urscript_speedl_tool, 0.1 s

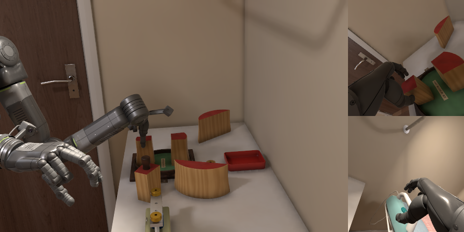R -196 373 639, 61 77 -21, 72 -64 -25, 70, tips 15 4 125, 23 89 126, 6 89 125, -10 40 66, -22 39 59. L -138 538 1249, -5 96 27, 5 27 -96, 56, tips 15 -11 124, 24 -82 125, 7 -82 125, -10 -40 65, -22 -40 59. Base. Camera 653, -2 35 94, 100 6 0

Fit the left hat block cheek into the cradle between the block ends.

speedl(in_tool([0.000, 0.000, 0.000, 0.00, 0.00, 0.00]), a=5) # right
rq_move(68) # right
set_thumb([0.000, 0.000, 0.000]) # right
set_index([0.000, 0.000, 0.000]) # right
set_middle([0.000, 0.000, 0.000]) # right
set_ring([0.000, 0.000, 0.000]) # right
set_little([0.000, 0.000, 0.000]) # right
speedl(in_tool([0.000, -0.035, -0.126, 0.00, 0.00, 0.00]), a=5) # left
rq_move(105) # left
set_thumb([0.000, 0.000, 0.000]) # left
set_index([0.000, 0.000, 0.000]) # left
set_middle([0.000, 0.000, 0.000]) # left
set_ring([0.000, 0.000, 0.000]) # left
set_little([0.000, 0.000, 0.000]) # left
set_base([0.000, 0.000, 0.00])
